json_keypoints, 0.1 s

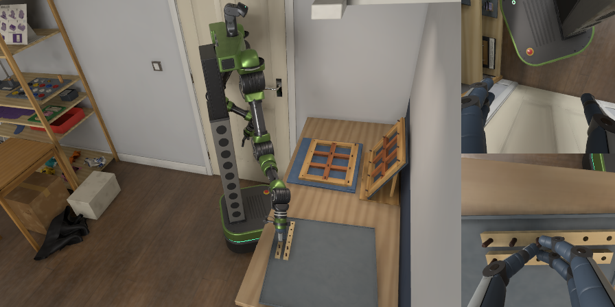R 70 -783 826, 0 1 -100, 33 94 1, 0, tips 0 -7 145, 12 10 146, -12 4 145. L 90 215 684, 7 -3 -100, -92 39 -7, 126, tips 0 75 145, 12 -74 147, -12 -74 147. Base. Camera -142 -1860 2205, 2 80 -60, 98 -13 -13
{"right": {"points": [69.3, -784.1, 945.6, 66.5, -792.6, 825.5, 73.1, -773.7, 825.7], "thumb": [0.0, -7.2, 144.5], "index": [11.5, 9.6, 146.5], "middle": [-11.5, 4.0, 144.8]}, "left": {"points": [81.2, 218.0, 804.2, 22.4, 243.1, 679.1, 156.6, 186.4, 689.9], "thumb": [0.0, 75.2, 145.4], "index": [11.5, -74.1, 146.5], "middle": [-11.5, -74.1, 146.5]}, "base": [0.0, 0.0, 0.000]}

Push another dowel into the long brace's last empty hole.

{"right": {"points": [70.3, -783.5, 967.0, 67.6, -792.1, 846.9, 74.2, -773.2, 847.1], "thumb": [0.0, -2.4, 142.3], "index": [11.5, 1.6, 143.6], "middle": [-11.5, 2.0, 144.1]}, "left": {"points": [81.3, 218.2, 804.1, 22.4, 243.2, 679.1, 156.7, 186.5, 689.9]}}
